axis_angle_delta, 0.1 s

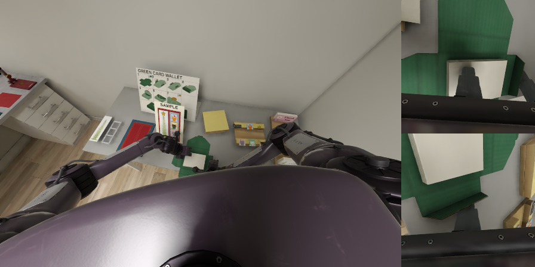R 316 -136 21, 58 -28 -76, 71 -29 64, 0. L 394 -2 35, -1 -45 -89, -36 -83 42, 0. Base. Camera 116 -13 822, 46 -10 -88, -20 -98 0

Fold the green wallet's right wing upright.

right position: 0.1 0.2 0.5; rotation: 0.96 -0.27 0.00 2.4; gripper: 0.0
left position: -0.1 -0.1 -0.7; rotation: 0.57 0.02 0.82 0.1; gripper: 0.0
base: 0.0 0.0 0.0
